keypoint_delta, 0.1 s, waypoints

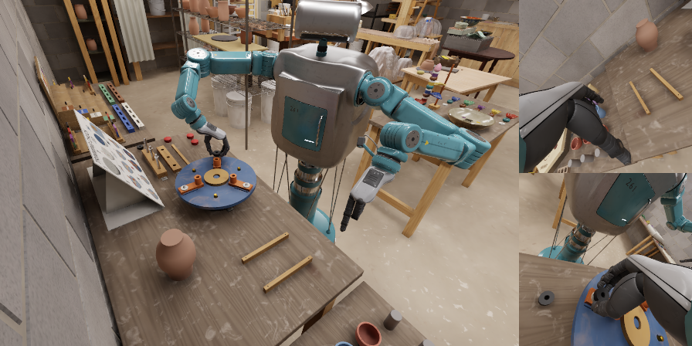R -151 587 892, -1 100 1, 100 1 -4, 26, tips 15 23 124, 24 62 125, 7 64 126. L 262 494 474, 0 100 1, 65 0 76, 72, tips 15 12 123, 16 -106 124, 6 -44 74. Base. Camera 706, 2 61 79, 100 -3 0

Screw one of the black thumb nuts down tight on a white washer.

R499499501506501509494501488t500501500i500496500m500499499 L499501500499499496503499504t500499501i500501500m500500501 B501501500
